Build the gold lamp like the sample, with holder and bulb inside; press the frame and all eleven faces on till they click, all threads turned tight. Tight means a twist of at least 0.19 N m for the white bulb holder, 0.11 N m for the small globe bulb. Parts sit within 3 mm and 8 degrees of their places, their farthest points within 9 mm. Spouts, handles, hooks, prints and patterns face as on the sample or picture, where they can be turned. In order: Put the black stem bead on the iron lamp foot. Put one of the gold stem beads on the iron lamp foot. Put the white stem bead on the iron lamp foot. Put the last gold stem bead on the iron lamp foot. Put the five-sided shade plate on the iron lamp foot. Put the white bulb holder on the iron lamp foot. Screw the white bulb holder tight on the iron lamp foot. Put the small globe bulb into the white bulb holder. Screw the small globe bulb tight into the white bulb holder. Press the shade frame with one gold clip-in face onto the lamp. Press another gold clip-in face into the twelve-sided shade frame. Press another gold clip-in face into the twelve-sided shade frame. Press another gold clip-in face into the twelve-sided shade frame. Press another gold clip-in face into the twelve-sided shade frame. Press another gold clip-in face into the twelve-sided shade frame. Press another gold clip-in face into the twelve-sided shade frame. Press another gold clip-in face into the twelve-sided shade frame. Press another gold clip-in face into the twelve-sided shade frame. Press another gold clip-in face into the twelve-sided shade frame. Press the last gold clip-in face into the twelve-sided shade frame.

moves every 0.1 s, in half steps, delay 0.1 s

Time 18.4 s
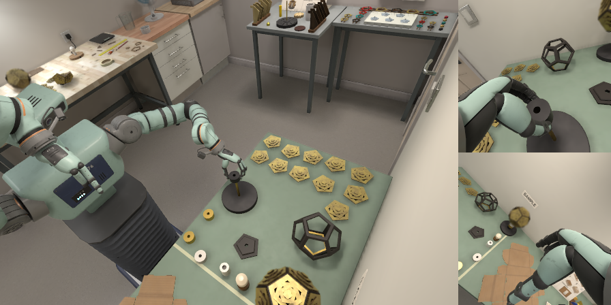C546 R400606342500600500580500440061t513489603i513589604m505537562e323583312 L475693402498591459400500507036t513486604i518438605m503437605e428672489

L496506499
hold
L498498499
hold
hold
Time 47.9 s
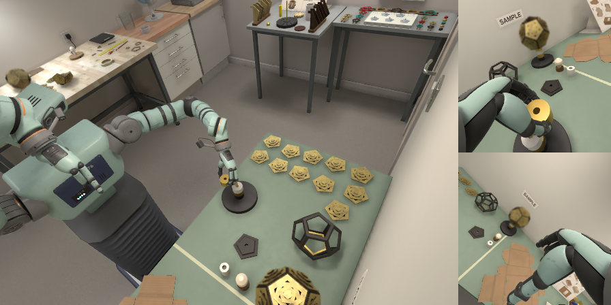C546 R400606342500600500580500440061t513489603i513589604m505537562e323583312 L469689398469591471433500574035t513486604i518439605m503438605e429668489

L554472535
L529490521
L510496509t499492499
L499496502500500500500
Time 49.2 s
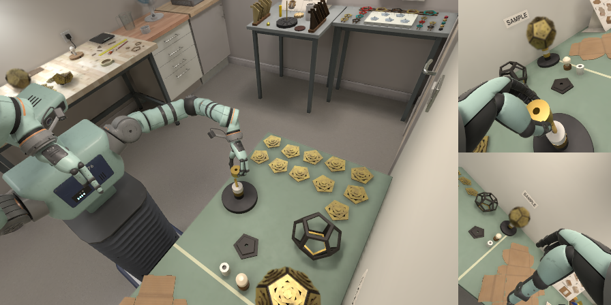C546 R400606342500600500580500440061t513489603i513589604m505537562e323583312 L477687403470591473434500575035t512486604i518439605m503438605e431666488

L488522492
L494522498
L496518499
L496510499
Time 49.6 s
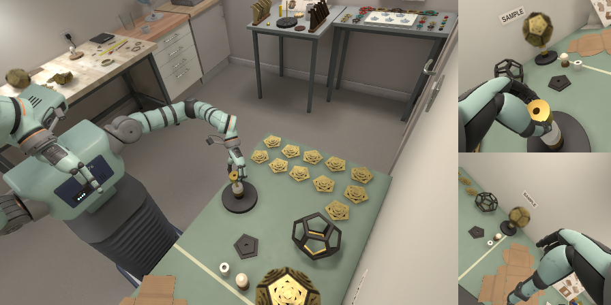C546 R400606342500600500580500440061t513489603i513589604m505537562e323583312 L475693401470592473434501575035t512486604i518439605m503438605e430670488

L496506499
hold
L498498501
L498496501
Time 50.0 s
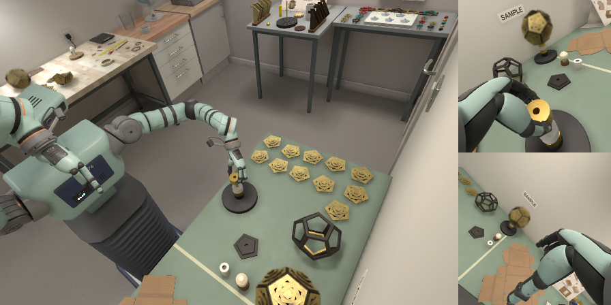C546 R400606342500600500580500440061t513489603i513589604m505537562e323583312 L475695401470592473434501575035t512486604i518439605m503438605e430671488

hold
L498498499
L498508499
L496520499
L496534499
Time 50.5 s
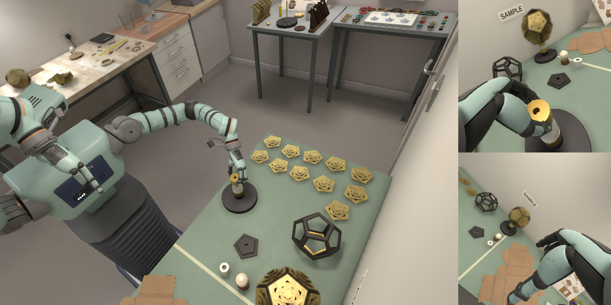C546 R400606342500600500580500440061t513489603i513589604m505537562e323583312 L475697401470592473434501575035t512486604i518439605m503438605e430672488

L498542499
L498532499
L496518501
hold
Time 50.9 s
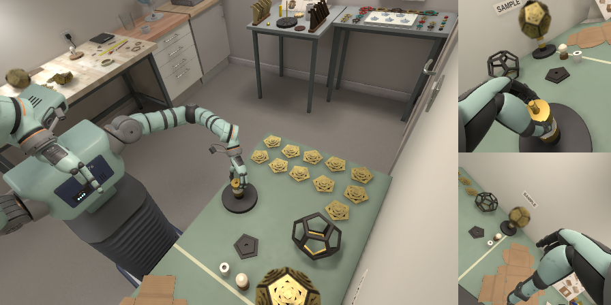C546 R400606342500600500580500440061t513489603i513589604m505537562e323583312 L475705401470592473434501575035t512486604i518439605m503438605e428676487

L496498499
hold
L498498499
Lt501492499
Lt501494499i500504499m500503499
L498496499t500498500i500501500m500501500
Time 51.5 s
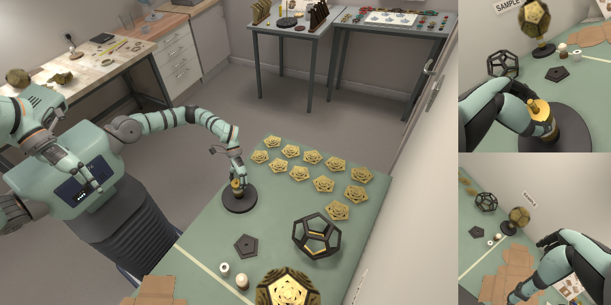C546 R400606342500600500580500440061t513489603i513589604m505537562e323583312 L475705401470592473434501575035t512486604i518439605m503438605e428677487

L498494499t499500500i500499500m500499500
L498494501t499501500i500498500m500498500
L498494501t500501500i500498500m500498500
Lt500502500i500497500m500497500
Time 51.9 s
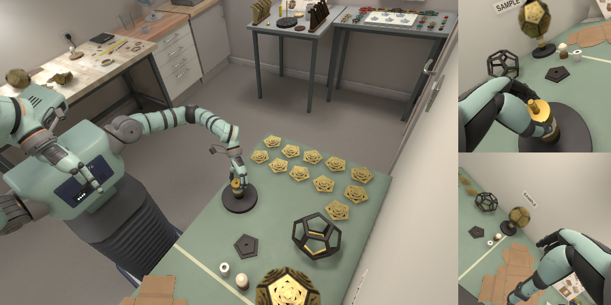C546 R400606342500600500580500440061t513489603i513589604m505537562e323583312 L475705401470592473434501575037t512488605i518438605m503437605e428677487

L498494499t500505500i500494500m500494500
L499488502t500503500i500494500
L503478505t501501500i500497500m500498500
L507456510502500499500t501504500i500494500m500494500
